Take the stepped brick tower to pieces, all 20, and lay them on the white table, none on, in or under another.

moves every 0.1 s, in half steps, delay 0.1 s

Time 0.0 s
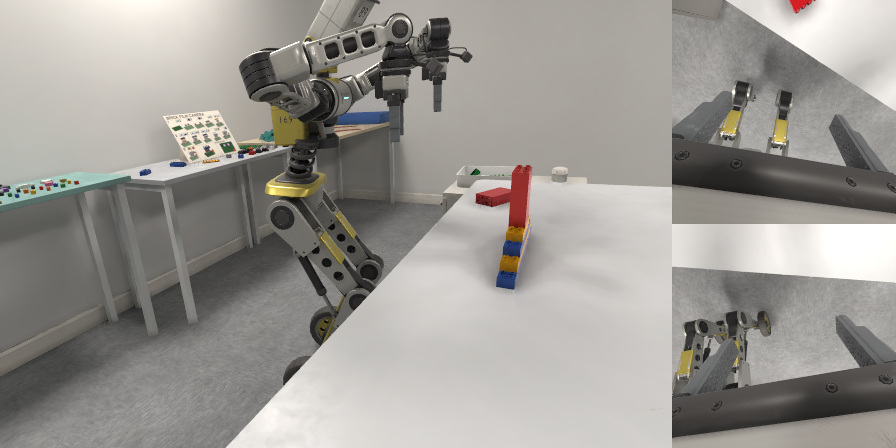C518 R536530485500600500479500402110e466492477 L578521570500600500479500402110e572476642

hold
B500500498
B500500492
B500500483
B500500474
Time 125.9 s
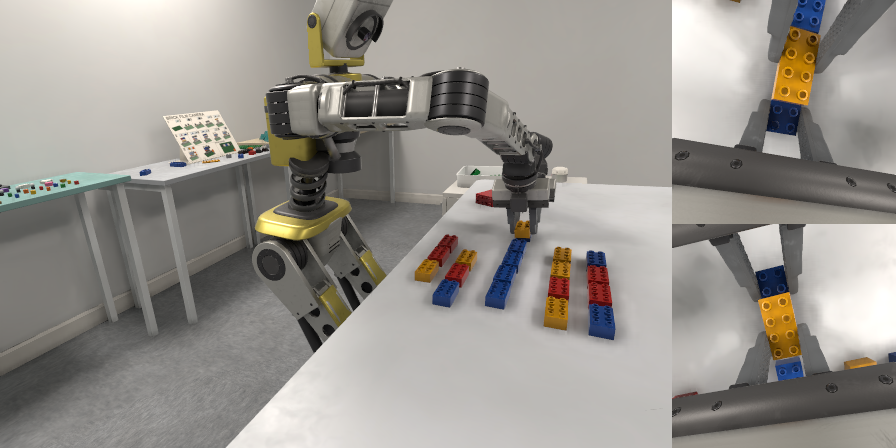C518 R607587477526593525587489452031e549509413 L613592488477588459413501549031e599527576

R499486501483500471500 L497500500
R499472501486500477500e500464508
R499468501491500484500e497468503
Re499484501
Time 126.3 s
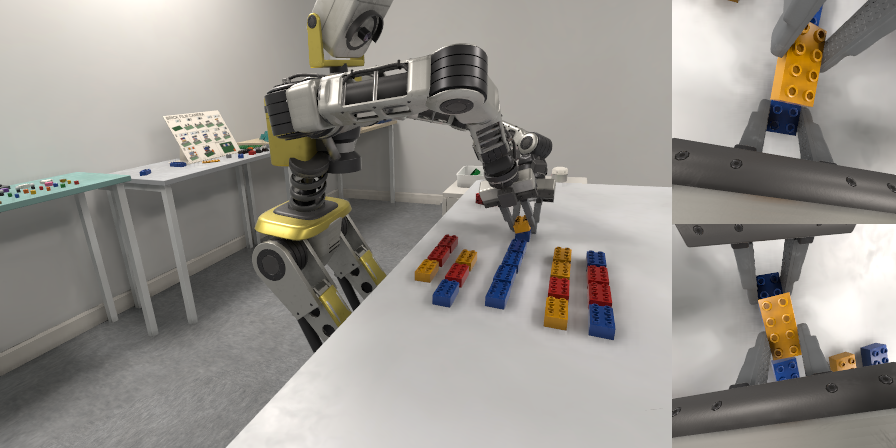C518 R606583478545588514582466454031e549501415 L612592488477588459413500550031e599527576

R500498500
hold
hold
hold
R515500486506500511500
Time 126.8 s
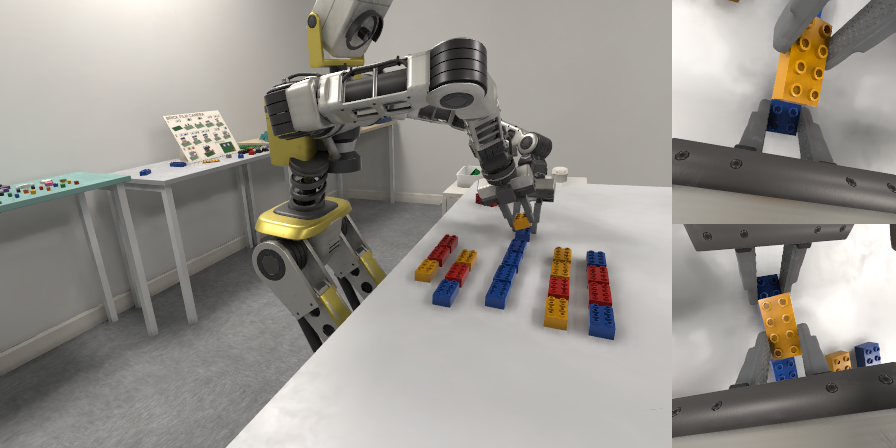C518 R606582478546588513582464455031e549499415 L613592488477588459413500550031e599527576

R534500471514500523500
R553496459517500529500
R561498450516500527500
R558510447516500527500
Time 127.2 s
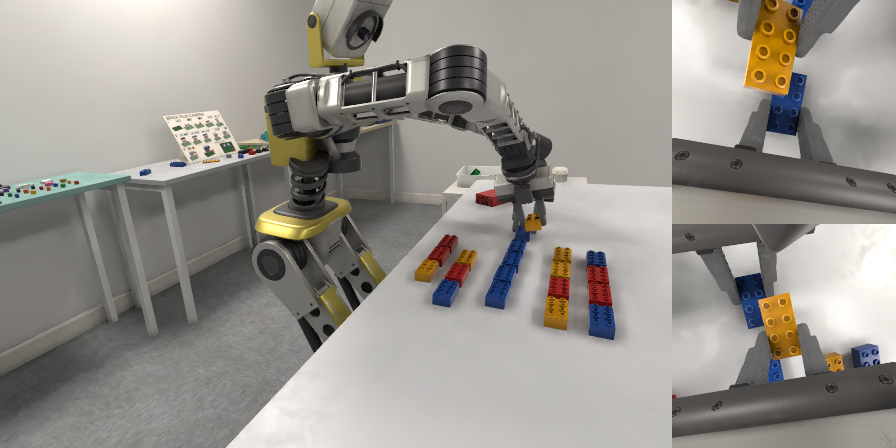C518 R613582472533592520585480452031e548502413 L613592488477588459413500550031e599527576

R547528450516500525500
R526542467511500515500
R510548485503500505500
R503538497
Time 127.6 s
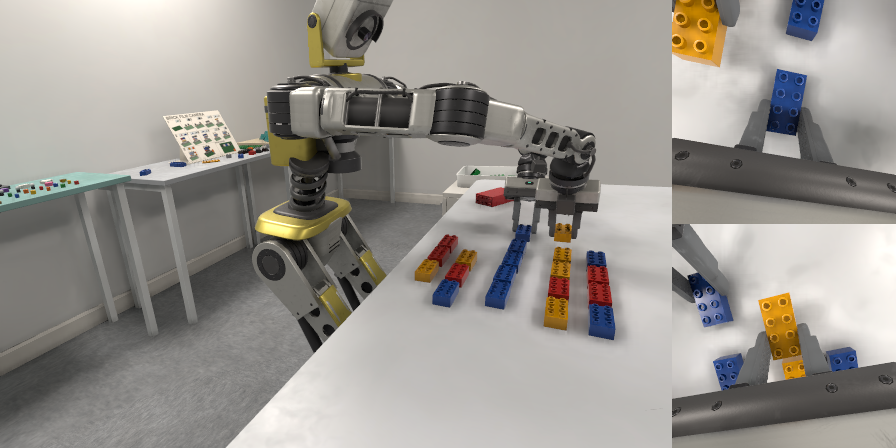C518 R622587463517594530587500451031e550515417 L613592488477588459413500550031e599527576

R501524499
R501510499
R500504500500500500517 L500500500500500500523
hold
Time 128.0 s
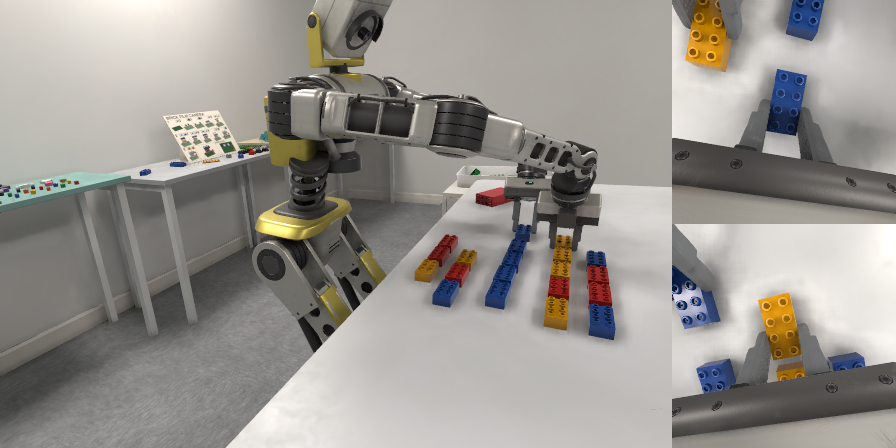C518 R623592462517594530587500451031e550519418 L613592488477588459413500550031e599527576

R500502500
hold
R500494500 L500496500503500500500
R499472499497500500500e500472494 L501474501508500497500
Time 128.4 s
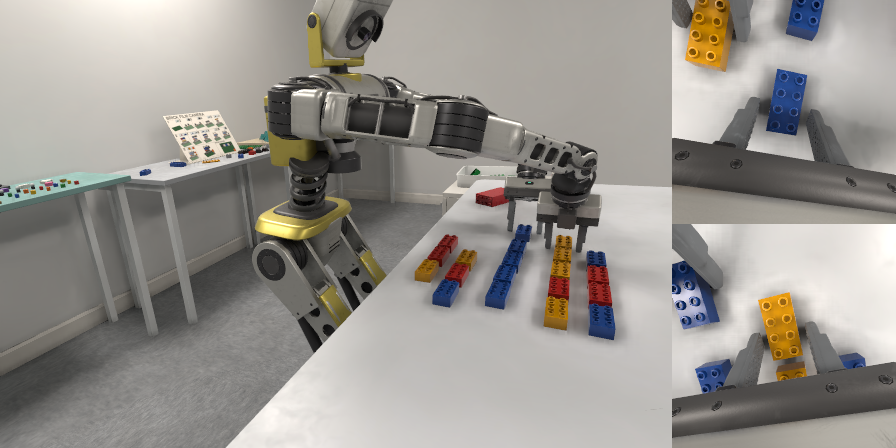C518 R623593462516594530587500451048e550520418 L613592488477588459413500549054e599527576

R497444495496500502500 L502446504512500492500
R479424479496500502500 L506420511514498491500
R457422461495500503500 L511406518516498491500
R440432444495500503500e456440429 L516402525518500492500e506446505
